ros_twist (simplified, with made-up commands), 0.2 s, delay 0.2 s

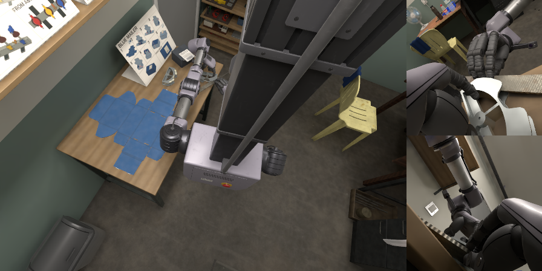R 639 88 838, 61 79 -6, -1 9 100, 0, tips 15 39 124, 21 53 125, 5 53 124, -11 54 121, -29 50 109. L 685 155 854, 1 0 -100, -2 100 0, 53, tips 16 3 125, 24 -87 127, 5 -44 73, -11 -40 65, -27 -38 58. Base. Camera -300 98 1940, 43 -1 -90, 20 -97 10

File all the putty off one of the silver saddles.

right_twist: {linear: {x: 0.030, y: -0.021, z: 0.001}, angular: {x: 0.00, y: 0.00, z: 0.00}}
right_gripper: {position: 0.000}
right_thumb: {thumb_x: 0.000, thumb_y: 0.000, thumb_z: 0.000}
right_index: {index_x: 0.000, index_y: 0.000, index_z: 0.000}
right_middle: {middle_x: 0.000, middle_y: 0.000, middle_z: 0.000}
right_ring: {ring_x: 0.000, ring_y: 0.000, ring_z: 0.000}
right_little: {little_x: 0.000, little_y: 0.000, little_z: 0.000}
left_twist: {linear: {x: 0.000, y: 0.000, z: 0.000}, angular: {x: 0.00, y: 0.00, z: 0.00}}
left_gripper: {position: 0.061}
left_thumb: {thumb_x: 0.000, thumb_y: 0.000, thumb_z: 0.000}
left_index: {index_x: 0.000, index_y: 0.000, index_z: 0.000}
left_middle: {middle_x: 0.000, middle_y: 0.000, middle_z: 0.000}
left_ring: {ring_x: 0.000, ring_y: 0.000, ring_z: 0.000}
left_little: {little_x: 0.000, little_y: 0.000, little_z: 0.000}
cmd_vel: {linear: {x: 0.000, y: 0.000}, angular: {z: 0.00}}
